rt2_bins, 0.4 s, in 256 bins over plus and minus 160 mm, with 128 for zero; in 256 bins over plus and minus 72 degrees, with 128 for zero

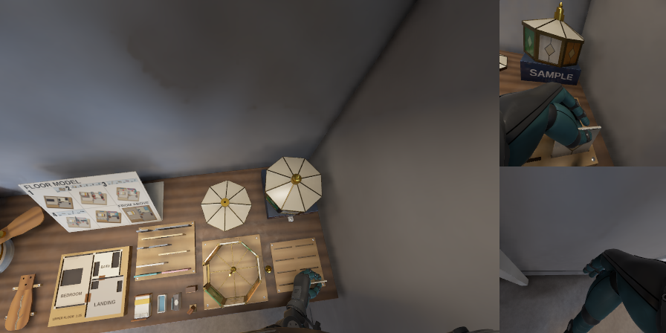R -157 -222 627, 22 30 -93, -50 -78 -38, 96, tips 15 -12 123, 21 106 124, 4 106 125, -13 107 122. L 58 -250 857, -3 -76 -65, -100 -1 5, 8, tips 15 -36 125, 21 -59 126, 4 -59 125, -13 -60 122. Base. Head -7 69. Camera 215 -7 1740, 36 -4 -93, -12 -99 0

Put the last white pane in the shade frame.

0 128 128 128 128 128 128 0 128 128 128 128 128 128 128 128 128 128 128 128 127 127 124 128 128 128 255 128 124 128 128 132 128 128 133 128 128 134 128 128 128 128 128 128
